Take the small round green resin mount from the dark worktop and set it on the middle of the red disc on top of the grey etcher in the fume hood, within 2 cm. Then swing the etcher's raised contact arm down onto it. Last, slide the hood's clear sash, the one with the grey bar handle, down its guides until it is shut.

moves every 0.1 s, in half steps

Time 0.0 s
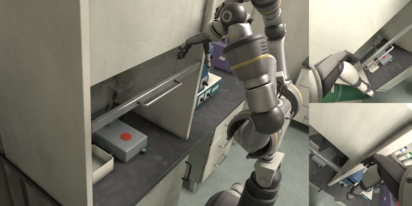C533 R587592572500600500420500560081t513490603i518589604m503590605r489590602l476588586e652603591 L544600477500600500580500440081t513510603i518411604m503411605r489410602l476412586e594617426

hold
L499512496502496499500t500497501i500503501m500504500r500504500l500503501
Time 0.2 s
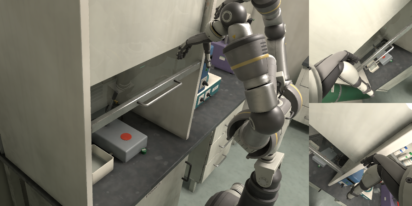C533 R587592572500600500420500560081t513490603i518589604m503590605r489590602l476588586e652603591 L544600477500600500580500440081t513510603i518411604m503411605r489410602l476412586e594617426

L499530490504492501500t500493501i500507501m500507500r500507500l500505503
L495554479507484502500t500490501i500510501m500510500r500510500l500507504
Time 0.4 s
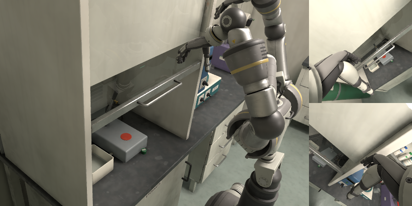C533 R588592572500600500420500560081t513490603i518589604m503590605r489590602l476588586e652603591 L544604475500600502582501443077t513505605i518417606m503416605r490415602l476416588e594620423

L491578469511478502500t500489500i500510500m500511500r500510500l500506503
L491596467514474504500t500494500i500504500m500502500r500506500l500505502
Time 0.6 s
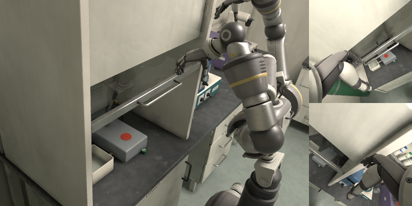C533 R588592572500600500420500560081t513490603i518589604m503590605r489590602l476588586e652603591 L543614472498600507587505451064t513499605i518423605m503422605r490422602l477420590e594627417

L489604470516472503500t500486501i500506501m500504500r500506500l500505502
L487602475515474501500t500498500i500501500m500502500r500501500l500505502e482606449
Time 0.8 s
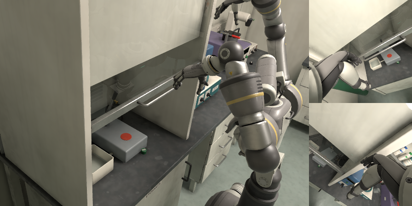C533 R588592572500600500420500560081t513490603i518589604m503590605r489590602l476588586e652603591 L541625469496599513592509461056t513493605i518425606m503423605r490425602l477423591e592639410

L485596480513476502500t500498500i500503500m500505500r500503500e481602462
L484588484513478500500t500502499i500501499m500504500r500502500e484592472
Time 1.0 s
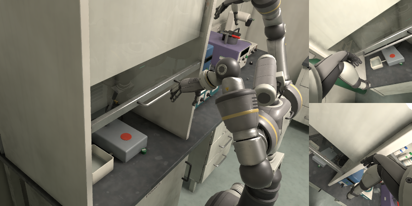C533 R587592572500600500420500560081t513490603i518589604m503590605r489590602l476588586e652603591 L540636467494598517595511470055t513494605i518426606m503425605r490425602l477425592e590651405

L483578489511482500500t500493500i500502500m500502500e498578477
L482576491510484499500t501474496i500512499m500507499e521558480
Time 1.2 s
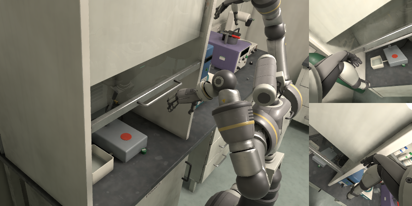C533 R587592572500600500420500560081t513490603i518589604m503590605r489590602l476588586e652603591 L538644466493597521596512477050t513490605i518427606m503427605r490426602l477426592e589659403

L481580494512484498500t500497500i500502500m500502500e542544481
L476588498514484497500t500509500i500498500m500499500
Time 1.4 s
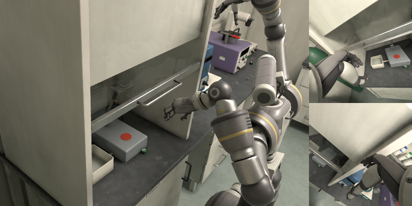C533 R587592572500600500420500560081t513490603i518589604m503590605r489590602l476588586e652603591 L535653466492596526598512483038t513481604i518432605m504430605r490427602l477426592e594664401

L472598499513482495500
L468604505515482495500
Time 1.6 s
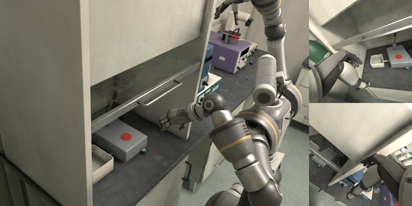C533 R588592572500600500420500560081t513490603i518589604m503590605r489590602l476588586e652603591 L532664466492595530599511490052t513492605i518428606m503428605r490427602l477426592e599668399

L466604512515482495500
L464604519514482493500
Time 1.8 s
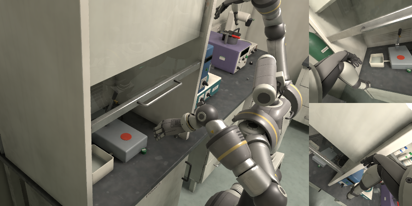C533 R588592572500600500420500560081t513490603i518589604m503590605r489590602l476588586e652603591 L528675468492593536600509498054t513494605i518428606m503427605r490427602l477426592e604670398

L464602523514482493500e498504501
L464600530514482491500e479506501
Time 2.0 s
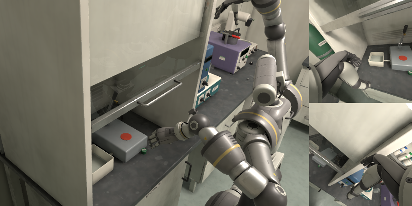C533 R588592572500600500420500560081t513490603i518589604m503590605r489590602l476588586e652603591 L524686471492591540600506505054t513494605i518428606m503427605r490427602l477426592e604670398

L464598536512482492500e463502504
L466596542512480492500e450502509
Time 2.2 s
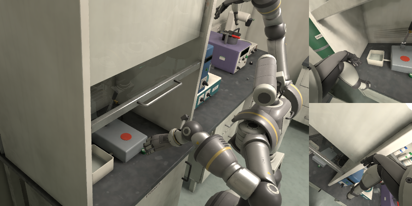C533 R588592572500600500420500560081t513490603i518589604m503590605r489590602l476588586e652603591 L520697475493590544599502512054t513494605i518428606m503427605r490427602l477426592e600670399

L468592549509480490500
L470586555507480491500
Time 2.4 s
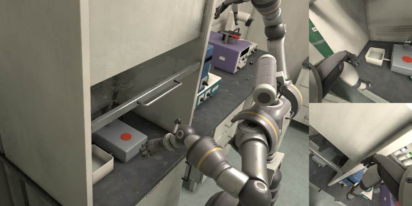C533 R588592572500600500420500560081t513490603i518589604m503590605r489590602l476588586e652603591 L517707481493588546598498519054t513494605i518428606m503427605r490427602l477426592e593671400

L474584558507478491500
L477580563505476490500
